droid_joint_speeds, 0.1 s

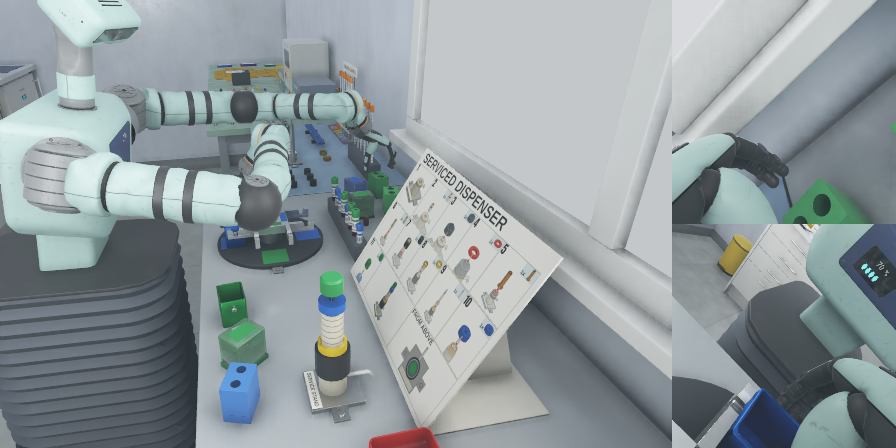R joints 86 30 -67 101 -104 121 47, 334 -13 65, -1 -1 -100, -100 -4 1, 41, tips 12 12 104, 18 65 106, 3 66 105. L joints 88 39 -60 51 76 -79 69, 740 211 88, 0 0 -100, -98 -21 0, 67, tips 13 1 105, 18 -79 105, 3 -79 106. Torso joints 202. Base. Camera 384 -1005 544, 17 88 -45, 98 -19 -1

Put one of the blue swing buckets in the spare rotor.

[0.01, 0.00, 0.01, 0.00, 0.01, 0.01, 0.00, 0.66, -0.010, -0.110, 0.010, 0.000, 0.060, 0.010, 0.000, 0.030, 0.000, -0.11, -0.07, -0.03, -0.06, -0.13, 0.18, -0.03, 0.38, 0.000, -0.060, 0.000, 0.000, 0.060, 0.000, 0.000, 0.060, 0.000, 0.000, 0.000, 0.000, 0.00]
